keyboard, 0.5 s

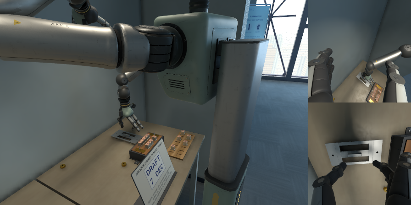R -188 552 970, 1 100 -1, 89 -1 -46, 65, tips 0 -43 145, 23 99 132, 0 41 147, -23 103 129. L -273 -35 817, -14 43 89, 99 1 15, 126, tips 0 76 145, 23 -74 147, 0 -74 147, -23 -74 147. Base. Camera 1423, -1 37 93, 100 3 0

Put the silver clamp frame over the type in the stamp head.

R> a11 f30 w9
